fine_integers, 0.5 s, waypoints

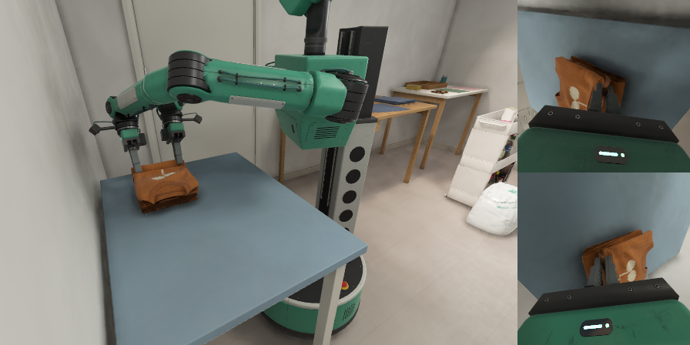R 544 27 74, -7 51 -86, -29 81 50, 8. L 672 70 74, -15 48 -86, 28 -82 -50, 8. Base. Camera 461 888 433, -21 -87 -44, -97 23 0
54414,2725,7426,-4701,29775,8293,759,67160,7012,7407,-25827,-4200,1008,793,0,0,0

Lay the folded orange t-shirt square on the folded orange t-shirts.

54495,2348,5933,-4711,29789,8280,612,67216,6661,5992,-25815,-4200,982,498,10,-9,-3
